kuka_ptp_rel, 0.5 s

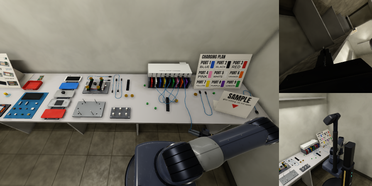R joints 73 92 70 44 89 25, 292 -234 713, 47 85 -24, -83 52 20, 6. Torso joints 523. Base. Head 0 52. Camera 15 152 1542, 61 0 -79, 0 -100 0

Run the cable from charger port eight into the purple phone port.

PTP_REL {A1 1.36, A2 -4.90, A3 7.31, A4 2.04, A5 -6.78, A6 1.29}
GRIP(0.0)
